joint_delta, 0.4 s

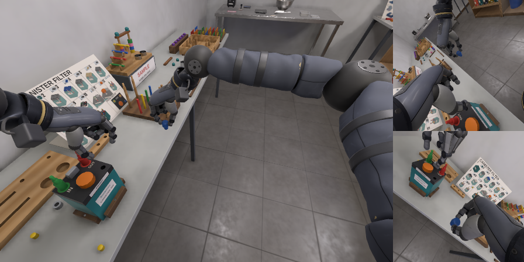R joints 98 22 -94 89 102 -52 -9, 536 50 254, 1 0 -100, 28 96 0, 7, tips 16 33 124, 16 64 125, 6 45 63, -10 43 56, -22 42 51. L joints 65 67 -44 132 85 -79 21, 417 200 293, 0 0 -100, -76 65 0, 28, tips 15 -17 124, 15 -77 125, 7 -44 74, -10 -40 66, -21 -39 59. Torso joints 769. Base. Head -6 46. Camera 127 -8 622, 70 -7 -71, -10 -99 0

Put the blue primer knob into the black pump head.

R498498501494502499495493t500510497i501489497m500500500r500500500l500500500 L500498499496499500497501t500500500m500499499r500500500l500500500 B474500501 E499500
